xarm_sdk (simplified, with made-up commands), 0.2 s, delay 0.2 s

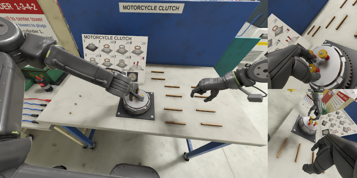R 425 -253 151, 0 1 -100, 34 94 1, 27, tips 13 12 105, 12 66 105, 5 37 62, -8 34 55, -18 33 50. L 442 41 99, 0 1 -100, -96 26 1, 28, tips 12 -19 104, 20 -59 105, 5 -61 106, -8 -34 55, -18 -33 50. Base. Camera 133 4 509, 66 7 -75, 10 -99 0
right.set_servo_cartesian([425.4, -253.3, 151.2, 179.6, 0.1, 160.0])
right.set_gripper_position(280)
right.move_thumb(12.7, 12.1, 104.5)
right.move_index(12.4, 65.9, 104.9)
right.move_middle(5.3, 36.6, 62.0)
right.move_ring(-8.3, 33.8, 55.4)
right.move_little(-18.0, 32.9, 50.1)
left.set_servo_cartesian([442.3, 41.0, 98.5, 179.6, 0.4, -105.2])
left.set_gripper_position(298)
left.move_thumb(12.2, -19.3, 104.3)
left.move_index(20.1, -59.2, 105.3)
left.move_middle(5.4, -61.2, 105.6)
left.move_ring(-8.4, -34.0, 55.3)
left.move_little(-18.2, -32.5, 50.2)
base.move(0.0, 0.0, 0.0)

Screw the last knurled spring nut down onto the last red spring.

right.set_servo_cartesian([425.2, -250.8, 152.1, 179.7, 0.1, 160.0])
right.set_gripper_position(283)
right.move_thumb(12.5, 11.9, 104.5)
right.move_index(12.4, 66.1, 105.0)
right.move_middle(4.5, 36.6, 62.2)
right.move_ring(-7.5, 33.8, 55.3)
right.move_little(-17.7, 32.2, 50.2)
left.set_servo_cartesian([449.9, 51.2, 99.1, 179.7, 0.2, -105.3])
left.set_gripper_position(281)
left.move_thumb(11.7, -19.5, 104.6)
left.move_index(20.2, -58.6, 105.2)
left.move_middle(5.2, -59.4, 105.2)
left.move_little(-18.0, -32.5, 50.3)
base.move(-0.1, 0.0, 0.0)
